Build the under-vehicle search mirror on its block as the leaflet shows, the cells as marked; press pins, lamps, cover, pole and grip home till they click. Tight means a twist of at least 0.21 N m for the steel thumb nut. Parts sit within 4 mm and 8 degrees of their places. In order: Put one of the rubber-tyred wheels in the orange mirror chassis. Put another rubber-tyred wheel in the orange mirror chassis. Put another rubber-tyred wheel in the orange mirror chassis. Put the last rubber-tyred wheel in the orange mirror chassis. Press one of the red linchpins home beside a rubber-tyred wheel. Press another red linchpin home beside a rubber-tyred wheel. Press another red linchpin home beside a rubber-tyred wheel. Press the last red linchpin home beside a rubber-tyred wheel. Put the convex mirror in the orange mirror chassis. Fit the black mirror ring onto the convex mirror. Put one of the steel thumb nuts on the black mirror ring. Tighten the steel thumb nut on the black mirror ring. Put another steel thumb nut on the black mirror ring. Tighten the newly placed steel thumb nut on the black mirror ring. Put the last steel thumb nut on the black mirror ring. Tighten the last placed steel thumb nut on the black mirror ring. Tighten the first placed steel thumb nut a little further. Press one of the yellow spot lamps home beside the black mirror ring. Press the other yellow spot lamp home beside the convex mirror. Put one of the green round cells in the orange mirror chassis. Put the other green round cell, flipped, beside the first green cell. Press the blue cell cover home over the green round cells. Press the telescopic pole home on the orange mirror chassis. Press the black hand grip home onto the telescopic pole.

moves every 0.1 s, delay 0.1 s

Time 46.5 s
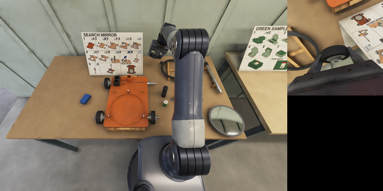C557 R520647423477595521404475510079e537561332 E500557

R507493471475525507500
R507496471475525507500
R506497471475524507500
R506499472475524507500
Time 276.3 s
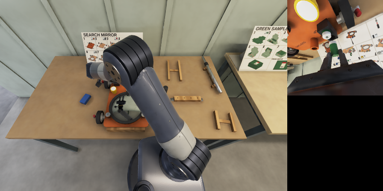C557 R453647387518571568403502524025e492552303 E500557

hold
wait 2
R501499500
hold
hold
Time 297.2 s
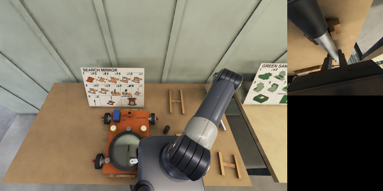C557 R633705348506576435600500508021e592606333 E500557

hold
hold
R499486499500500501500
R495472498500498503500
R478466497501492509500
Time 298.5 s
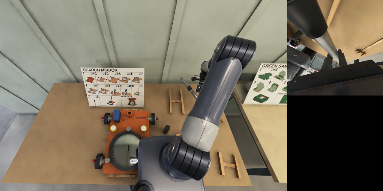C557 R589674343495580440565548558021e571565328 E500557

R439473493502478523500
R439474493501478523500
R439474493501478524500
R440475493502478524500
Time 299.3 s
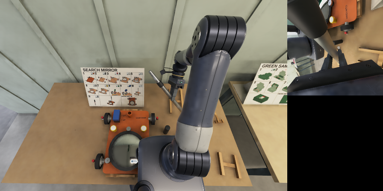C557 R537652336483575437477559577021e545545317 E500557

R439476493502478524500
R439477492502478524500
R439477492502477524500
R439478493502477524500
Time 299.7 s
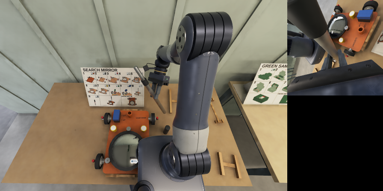C557 R511641333480571432434542563021e533542312 E500557

R439479493502478523500
R443482493501479522500
R450486494501481520500
R460493496501485516500
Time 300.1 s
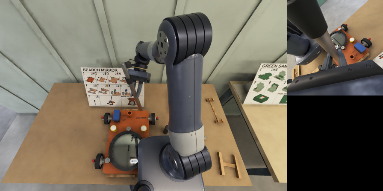C557 R486633329481566427408514537021e522542310 E500557

R472500497501490511500
R486502498500495506500
hold
hold
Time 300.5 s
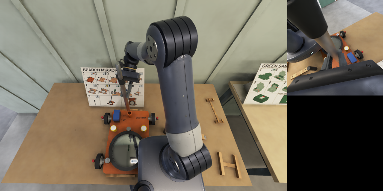C557 R476632328482564425403501525021e516544310 E500557

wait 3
R501500500
hold
R501500500
hold
hold
R501512500
R501524501500501500500
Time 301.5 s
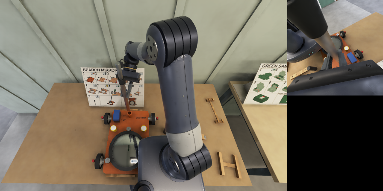C557 R476633328482564425403501525021e516544311 E500557

R501528501
R501524501
R501518500
R501513500501500500500
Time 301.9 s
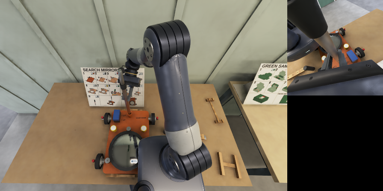C557 R477643329481564425403501526021e514549316 E500557

R501507500
hold
hold
hold
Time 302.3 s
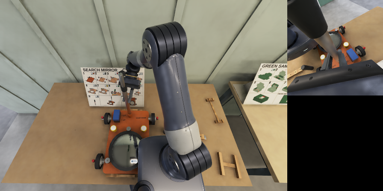C557 R477647329481564426403501526021e513550317 E500557

R500508499
R501516499
R501519500
R500518500
R500514500
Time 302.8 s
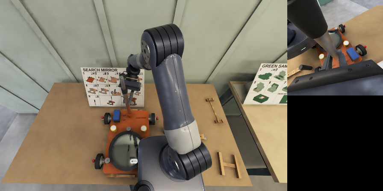C557 R477652329481564426403501526021e512553320 E500557

R500511500
R501509500
R501508500
R501509499
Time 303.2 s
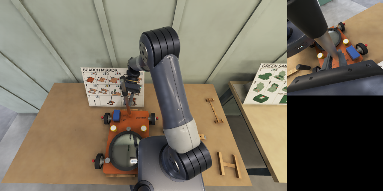C557 R477657329481564425403501525021e511555322 E500557

hold
R500505499
R500501499
hold
hold
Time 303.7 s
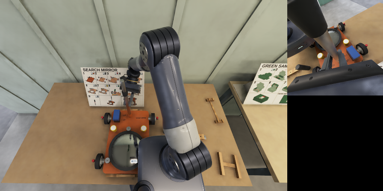C557 R477657329481564425403501525021e511555322 E500557

R500500500500500500500
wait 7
R500500500500500500524
hold
hold
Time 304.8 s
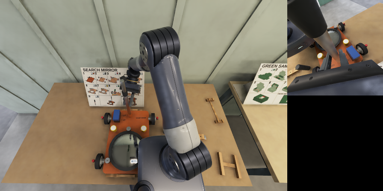C557 R477657329481564425403501526031e511555322 E500557

R501501499
hold
hold
R501498502
R504490512
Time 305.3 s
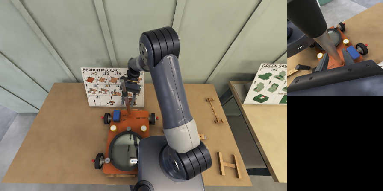C557 R477657329481564425403501525045e511555322 E500557

R508481522501500500500
R515476523502500499500
R523478518503500498503
R539492503505500498500
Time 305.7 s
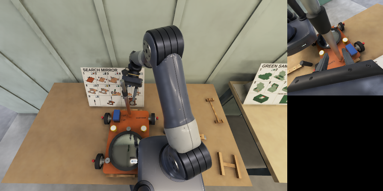C557 R480650336481565426403501526045e515554322 E500557

R553509488507499497504
R558519478508497497500
R556523474508495497500
R555525469507493497500
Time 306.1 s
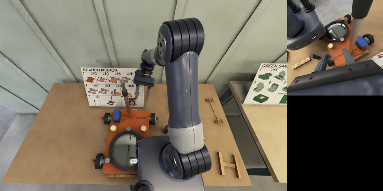C557 R500651334485572433403502524049e524547317 E500557

R552526466506492498504
R548527464506491499500
R545529462505490499500
R538530463504490500500
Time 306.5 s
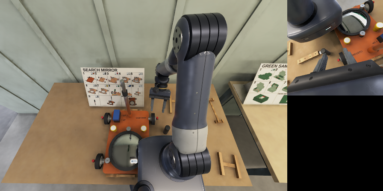C557 R523662319493579438401502514053e533543313 E500557

R531530466504491501500
R521526475503494501500
R512521484502496500500
R506512492
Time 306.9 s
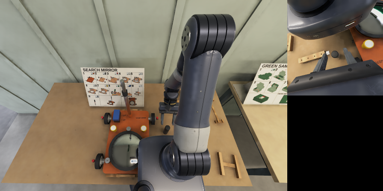C557 R536674306499582442400500502053e538545316 E500557

R502504497500499500500
hold
hold
R500511500
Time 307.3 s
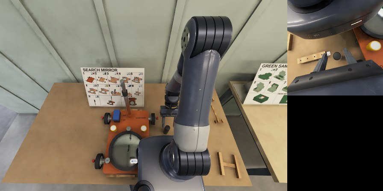C557 R538677304500582442400500500053e538546318 E500557

R500523499500499499500
R500527500
R500525500500500500500
R500523500
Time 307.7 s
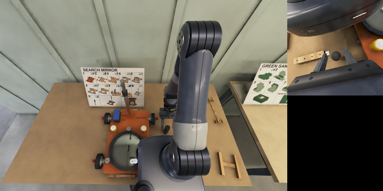C557 R537684304501582442400501499053e538553325 E500557

R500519500
R501511500
hold
hold
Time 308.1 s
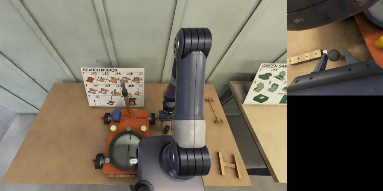C557 R538692304501581442400500499053e538560331 E500557

R500500499500500500462
hold
hold
hold
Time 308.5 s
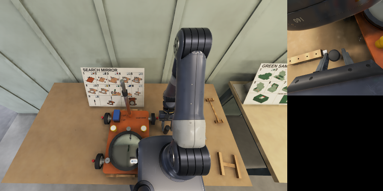C557 R538692303501582442400500499038e538560331 E500557

hold
hold
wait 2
R497484501500501500500
R493466504500504500500
